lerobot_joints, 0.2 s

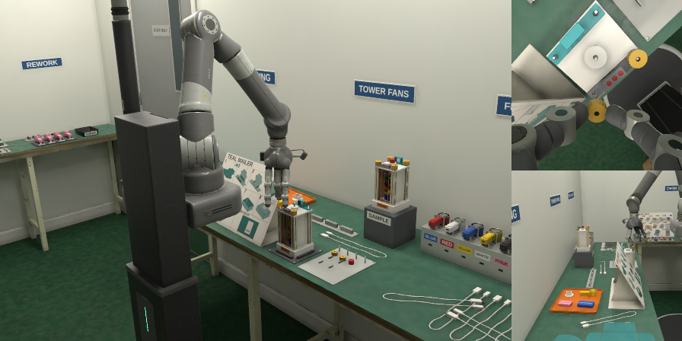R joints -56 23 -51 135 22 40 107, 427 56 235, 0 -1 -100, -74 -67 1, 16, tips 0 -21 176, 30 95 177, 0 19 178, -30 97 176. Torso joints 865. Base. Camera -709 -1259 881, 59 75 -31, 78 -63 -4
{"j1.pos": -55.5, "j2.pos": 23.4, "j3.pos": -50.9, "j4.pos": 134.6, "j5.pos": 21.7, "j6.pos": 40.1, "j7.pos": 107.4, "grip.pos": 11, "thumb_x.pos": 0.0, "thumb_y.pos": -20.8, "thumb_z.pos": 175.7, "index_x.pos": 30.3, "index_y.pos": 95.0, "index_z.pos": 176.6, "middle_x.pos": 0.0, "middle_y.pos": 18.7, "middle_z.pos": 177.7, "ring_x.pos": -30.3, "ring_y.pos": 97.0, "ring_z.pos": 175.8, "t1.pos": 864.9, "forward.pos": 0.0, "left.pos": 0.0, "turn_left.pos": 0.0}

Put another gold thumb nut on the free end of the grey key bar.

{"j1.pos": -54.8, "j2.pos": 23.9, "j3.pos": -50.2, "j4.pos": 134.7, "j5.pos": 22.7, "j6.pos": 39.5, "j7.pos": 106.8, "grip.pos": 1, "thumb_x.pos": 0.0, "thumb_y.pos": -12.2, "thumb_z.pos": 172.9, "index_x.pos": 30.3, "index_y.pos": 94.9, "index_z.pos": 176.7, "middle_x.pos": 0.0, "middle_y.pos": 6.2, "middle_z.pos": 173.4, "ring_x.pos": -30.3, "ring_y.pos": 96.5, "ring_z.pos": 176.1, "t1.pos": 864.9, "forward.pos": -0.2, "left.pos": 0.0, "turn_left.pos": 0.0}
